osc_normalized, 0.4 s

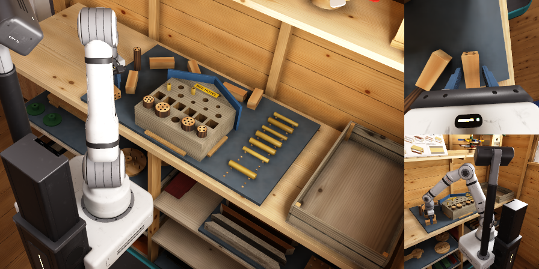R 407 312 922, 0 0 -100, -97 24 0, 49. Base. Camera -523 -658 2049, 60 36 -71, 58 -81 9

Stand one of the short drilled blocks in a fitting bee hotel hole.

[-0.014, -0.046, 0.206, 0.214, -0.048, -0.004, 0.10, 0.000, 0.000, 0.000]
